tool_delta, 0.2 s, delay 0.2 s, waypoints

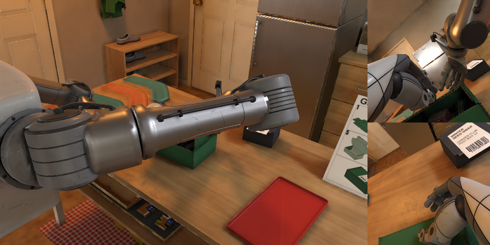R 83 601 1040, -69 52 50, 72 53 45, 46, tips 14 20 134, 25 82 135, 6 82 135, -11 82 131. L -28 538 895, 39 74 55, -43 67 -60, 0, tips 18 -47 133, 25 -58 136, 6 -57 134, -11 -55 131. Base. Camera 700, 1 50 86, 100 -3 0

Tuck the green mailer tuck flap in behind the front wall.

R500501499500499501499t500500500i500499500m501500500r500500500 L500554531499500500501t500499500i499502499m500501500r500499500 B500500500
